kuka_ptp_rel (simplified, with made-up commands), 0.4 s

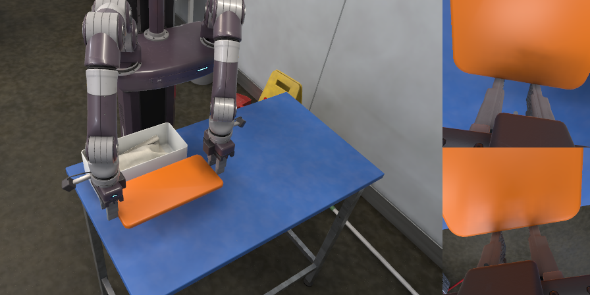R joints 28 45 19 76 -1 39 -118, 478 -417 126, 0 -2 -100, 100 1 0, 32. L joints -32 51 14 73 -1 43 -56, 476 -71 122, 0 2 -100, -100 -1 0, 31. Torso joints 823. Base. Camera 1143 -610 1016, -56 46 -69, 55 83 11

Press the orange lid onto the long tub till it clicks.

R: PTP_REL {A1 4.97, A2 -13.59, A3 5.71, A4 15.30, A5 0.10, A6 -7.45, A7 -4.70}
L: PTP_REL {A1 -5.31, A2 -13.47, A3 5.88, A4 15.51, A5 -0.11, A6 -8.09, A7 5.01}
